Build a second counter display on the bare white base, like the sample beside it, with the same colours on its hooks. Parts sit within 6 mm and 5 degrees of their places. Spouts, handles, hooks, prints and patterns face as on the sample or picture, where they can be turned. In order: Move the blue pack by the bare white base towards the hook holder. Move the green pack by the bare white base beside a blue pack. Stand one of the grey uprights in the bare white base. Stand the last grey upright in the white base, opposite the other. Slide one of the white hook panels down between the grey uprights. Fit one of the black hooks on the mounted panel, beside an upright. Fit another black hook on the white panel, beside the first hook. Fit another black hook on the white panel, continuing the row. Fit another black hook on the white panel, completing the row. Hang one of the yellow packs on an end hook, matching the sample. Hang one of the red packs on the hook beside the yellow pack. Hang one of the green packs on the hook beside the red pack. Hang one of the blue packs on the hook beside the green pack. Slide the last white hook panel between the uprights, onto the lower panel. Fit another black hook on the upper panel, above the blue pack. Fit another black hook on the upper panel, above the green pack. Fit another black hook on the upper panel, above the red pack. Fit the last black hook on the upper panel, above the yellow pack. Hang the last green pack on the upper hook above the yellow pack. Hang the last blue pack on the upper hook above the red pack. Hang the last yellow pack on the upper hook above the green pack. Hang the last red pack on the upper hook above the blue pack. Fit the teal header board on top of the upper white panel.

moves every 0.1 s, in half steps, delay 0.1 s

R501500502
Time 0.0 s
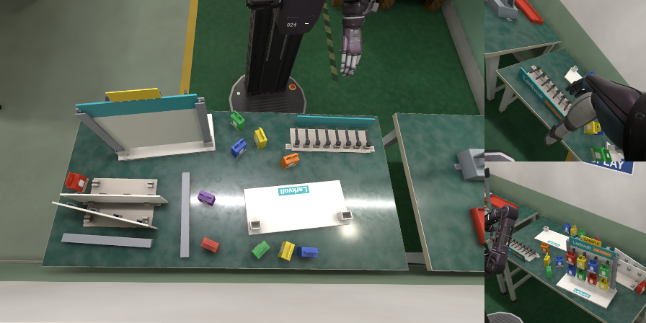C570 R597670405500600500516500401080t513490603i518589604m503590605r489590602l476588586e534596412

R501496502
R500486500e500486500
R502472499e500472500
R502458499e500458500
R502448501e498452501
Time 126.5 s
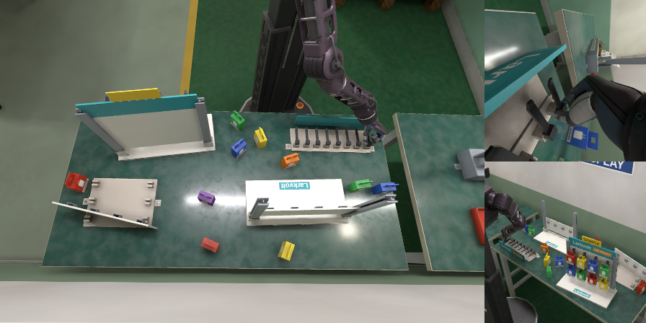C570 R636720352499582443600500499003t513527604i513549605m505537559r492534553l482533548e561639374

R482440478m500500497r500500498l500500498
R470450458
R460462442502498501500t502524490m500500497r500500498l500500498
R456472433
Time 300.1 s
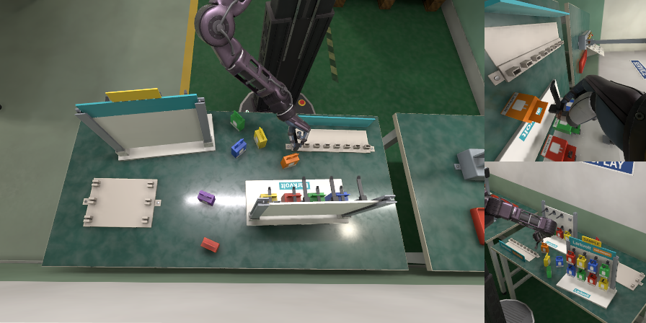C570 R554693333501574433600499500003t512528604i514550605m505538553r492535548l482534544e486613381

R471448437502500499500
R471448435
R471450437502498499500
R471452437
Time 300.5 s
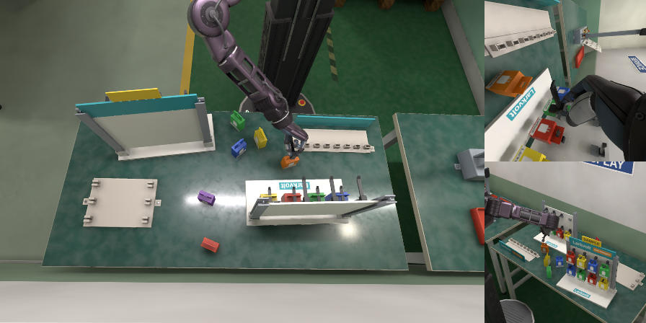C570 R548683321501575434600499501003t512528604i514550605m505538553r492535548l482534544e484605378

R471452435t506522491r500501499l500501499
R471452435
R470452433501498502500
R470452433
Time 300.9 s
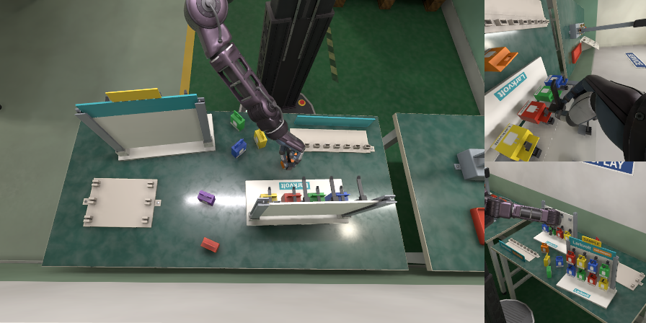C570 R542675309502575434600499501003t514528604i514550605m505538553r492535547l482535543e484600375

R470454433502498499500
R470454433
R470456433
R472454433501500502500t501522491r499501500
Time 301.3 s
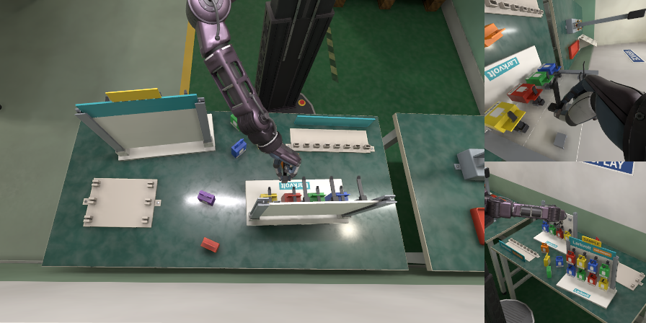C570 R536667296503576435600499503003t516528604i514550605m505538553r492536547l482535543e487597372

R474460439
R479466452
R486478471500500500500
hold
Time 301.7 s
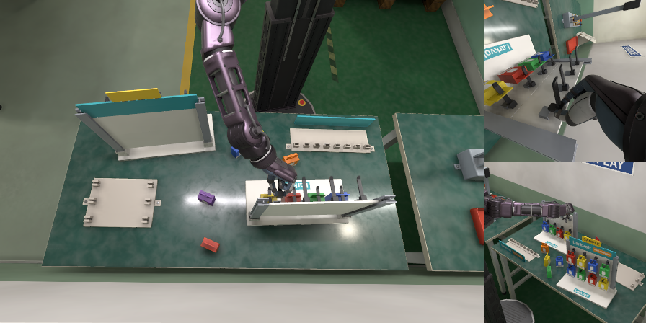C570 R531660285502577436600499503003t515528604i514550605m505538553r491536547l482535543e492596368

hold
hold
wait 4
R503498503500498500500
hold
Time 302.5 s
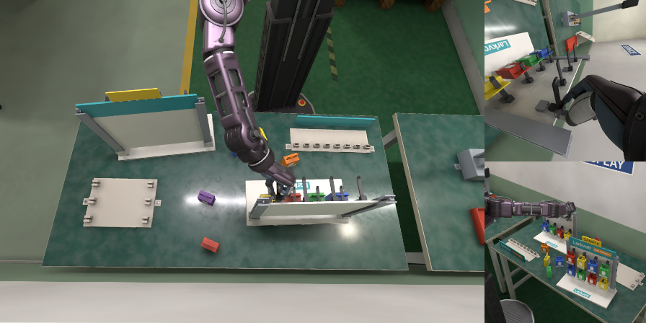C570 R530659284502577436600499503003t515528604i514550605m505538553r491536547l482535543e493596368

hold
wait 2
R501498502499498502500
R502498501497496505500
R502498501496494507500
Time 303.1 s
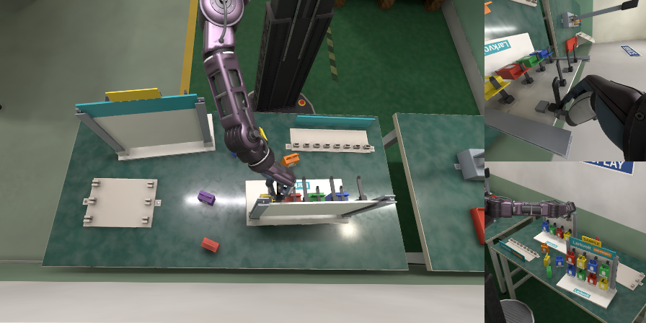C570 R530659284503576435600501505003t515528604i514550605m505538553r491536547l482535543e493596367

R502500499496494507500
R502504499
R502506499
R502508499
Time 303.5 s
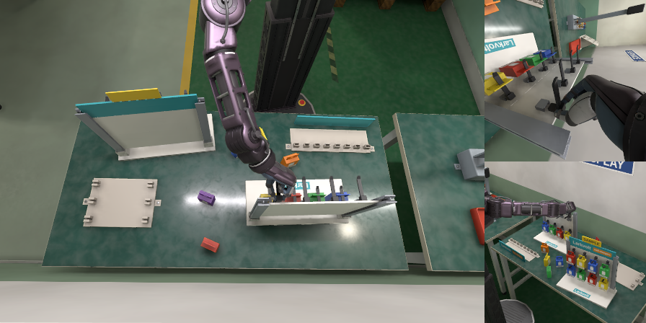C570 R530660283502575434600504508003t515528604i514550605m505538553r491536547l482535543e494596367

R502508501
R502510501t500522491
R503510503
R501510504
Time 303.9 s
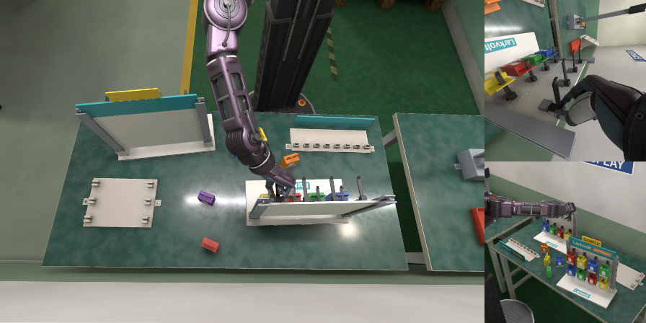C570 R530662283502575434600504508003t514528604i514550605m505538553r491536547l482535543e495598366

R501508502
R501510502
R501512502
R501512504
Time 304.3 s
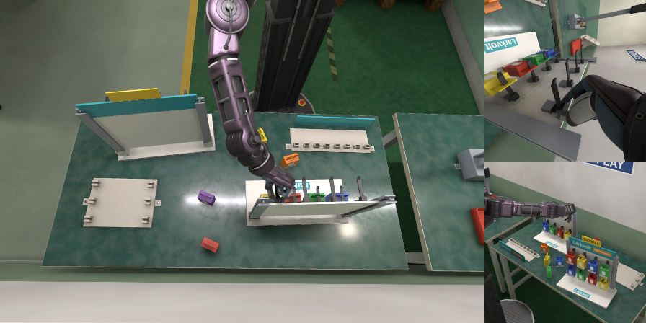C570 R530664283502575434600504507003t513528604i514550605m505538553r491536547l482535543e496600366

R502508501
R502504501
hold
hold
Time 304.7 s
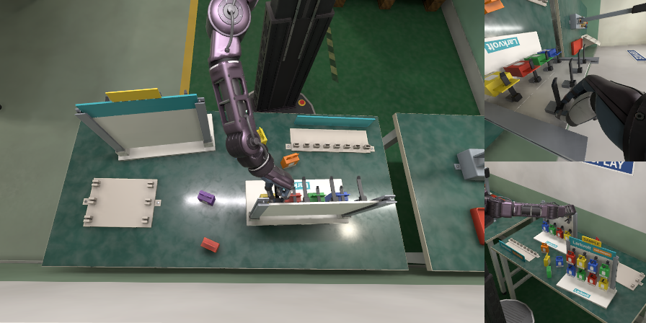C570 R530665283502575434600504507003t513528604i514550605m505538553r491536547l482535543e497600366

hold
Rt502517494i502483493
Rt501506498i501494498
Rt500499500i500501500
Rt500497500i501503500
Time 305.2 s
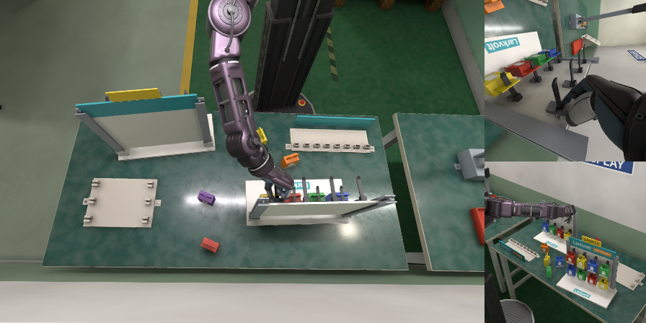C570 R530665283502575434600504507005t513527604i514552605m505538553r491536547l482535543e497601366

Rt500495500i500505500
Rt500494500i500506500m500498503r500498502l500499503
Ri499505500m500500505r500499502
Ri499502500m500500506r500498506l501498505
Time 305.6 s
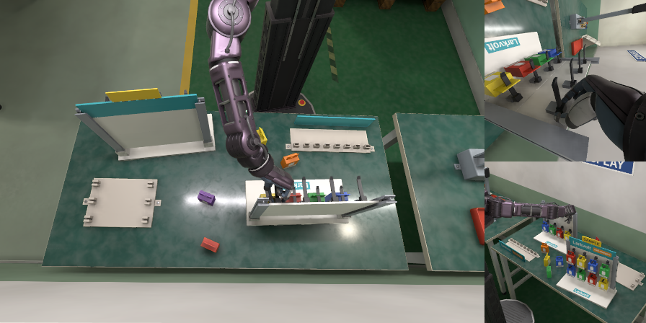C570 R530666283502575434600504508013t513521604i513558605m505537556r491535549l481534545e497601366

R501496504t499498501m500500505r500499504l500499502
R500482516m500500504l501498503
R500466531m500499503r500500502l501499502
R499458537t500501500m500500502
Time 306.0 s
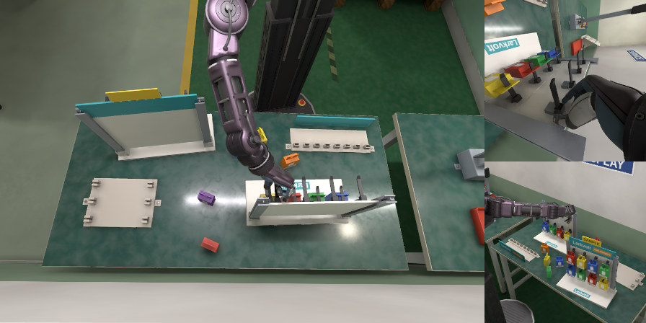C570 R530663285502575434600504507015t513520605i513558605m505537561r491534553l482532548e492597368

R501464535m500500502r500500502
R501478520r500500502l500500501
hold
R502498501
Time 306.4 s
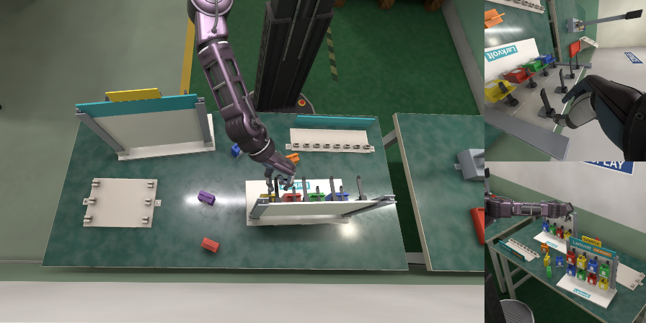C570 R530658290502575434600504507014t513521605i513558605m505536562r491534555l482532550e487593371

hold
Rl500501500
Rt500499500i500501501
Rt500493501i500509502m499501510r500500503l501500501
Rt499482501i500519501m499508527r500501521l501498512
Rt500474500i503526499m498532540r498522542l499508532
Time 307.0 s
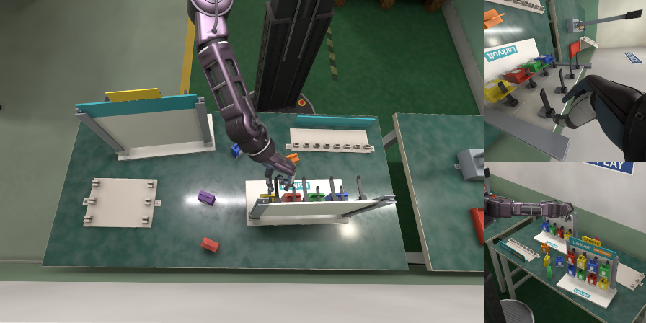C570 R530658289502575434600504508020t513517605i513563607m505536568r491534557l482533550e487593371

Rt500475498i502520498m499550533r497548543l495534540
Ri502513497m499546516r497550527l492553526
Ri503506498m500524503r500533508l495545507
Rm500510499r501515499l498527494
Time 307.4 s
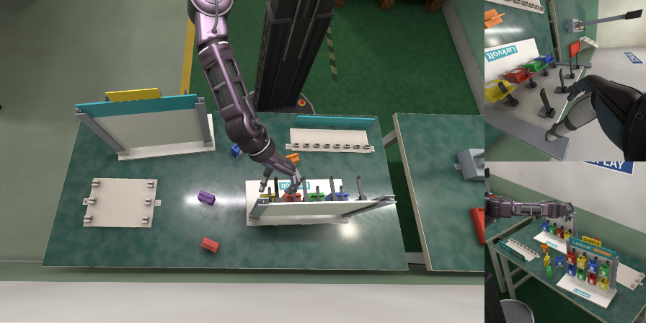C570 R530658289502575434600504508080t513491604i515586605m503584606r488578604l476570592e487593371

Rr501509498l501511495
hold
hold
hold
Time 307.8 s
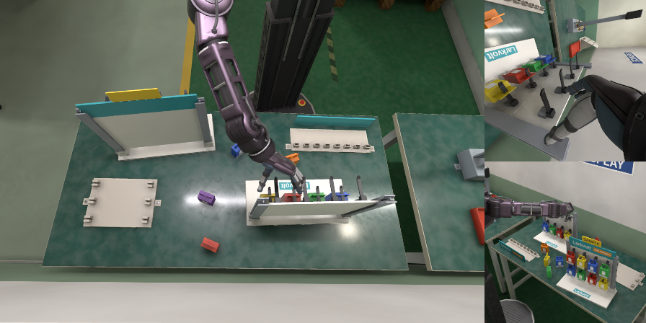C570 R530658289502575434600504508080t513490603i518586605m503589605r489590602l477588586e487593371

hold
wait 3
R501500529502506499500t500509501i500497500m500493500r500492500l500495503
R499504558504514499500i500497500m500489500r500489500l500491504
R494514588507522496500t500508501i500498500r500494500l500492504
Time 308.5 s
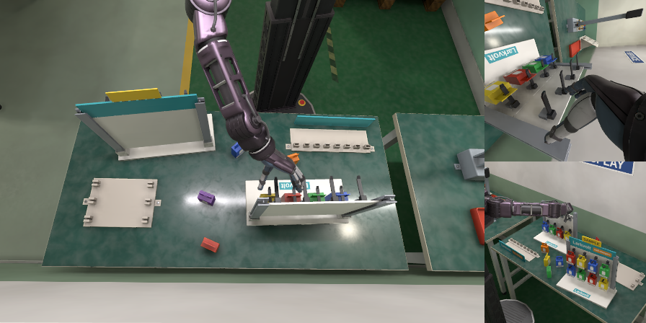C570 R530659294499576435600504503074t513496604i517581607m504584605r490583602l477584588e484590373

R489524602509528496500t500505500i500501499m500495500r500495500l500498501
R487536609511530493500i500503498m500498500l500499501
R484542605511530493500
R479552603511528495500t500504501i500506499m500498500
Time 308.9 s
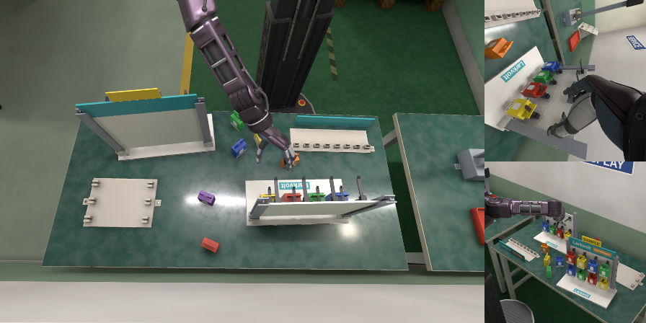C570 R526666317490581442598499481065t513501604i517579607m504578605r490579602l477580590e477583380

R476554599511528495500t500511501i500502500m500497500e471516539
R474558600511528495500t500499500i501502498m499500500e466540552
R473558596511528495500i500500499m500501500e466546559
R473558596511528495500t500494499i500501499e473544555
